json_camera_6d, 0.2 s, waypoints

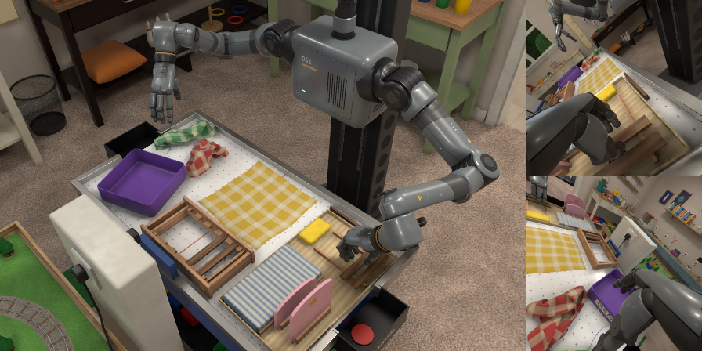R -283 -211 1506, 5 72 69, -18 69 -71, 96, tips 17 -13 122, 29 106 123, 6 107 125, -18 107 121. L 253 209 1255, 4 73 68, 70 47 -54, 25, tips 17 -26 123, 25 -67 124, 6 -68 124, -14 -68 121. Base. Camera 1070, -4 -72 -69
{"right": {"position": [-0.283, -0.211, 1.506], "rotation": [0.982, 0.085, -0.166, -0.179, 0.685, -0.706], "gripper": 0.096, "thumb": [0.017, -0.013, 0.122], "index": [0.029, 0.106, 0.123], "middle": [0.006, 0.107, 0.125], "ring": [-0.018, 0.107, 0.121]}, "left": {"position": [0.253, 0.209, 1.255], "rotation": [0.713, -0.502, 0.490, 0.700, 0.468, -0.540], "gripper": 0.025, "thumb": [0.017, -0.026, 0.123], "index": [0.025, -0.067, 0.124], "middle": [0.006, -0.068, 0.124], "ring": [-0.014, -0.068, 0.121]}, "base": [0.000, 0.000, 0.000]}

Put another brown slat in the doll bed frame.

{"right": {"position": [-0.283, -0.211, 1.506], "rotation": [0.982, 0.085, -0.166, -0.179, 0.685, -0.706], "gripper": 0.096, "thumb": [0.017, -0.013, 0.122], "index": [0.029, 0.106, 0.124], "middle": [0.006, 0.107, 0.125], "ring": [-0.018, 0.107, 0.121]}, "left": {"position": [0.252, 0.212, 1.257], "rotation": [0.713, -0.501, 0.490, 0.700, 0.468, -0.540], "gripper": 0.025, "thumb": [0.017, -0.026, 0.123], "index": [0.025, -0.067, 0.124], "middle": [0.006, -0.068, 0.124], "ring": [-0.014, -0.068, 0.121]}, "base": [0.000, 0.000, 0.000]}
